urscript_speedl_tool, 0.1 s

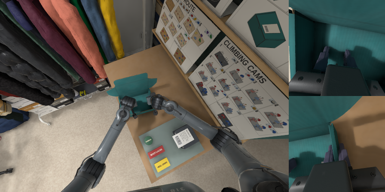R 49 819 309, -15 86 49, 96 1 27, 14. L -104 838 248, -6 98 21, 96 0 27, 40. Base. Head -9 69. Camera 855, 0 93 36, 100 0 0

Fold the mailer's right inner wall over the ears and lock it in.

speedl(in_tool([0.000, 0.000, 0.000, 0.00, 0.00, 0.00]), a=5) # right
rq_move(235) # right
speedl(in_tool([0.000, 0.000, 0.000, 0.00, 0.00, 0.00]), a=5) # left
rq_move(148) # left
set_base([0.000, 0.000, 0.00])
set_head([0.00, 0.00])
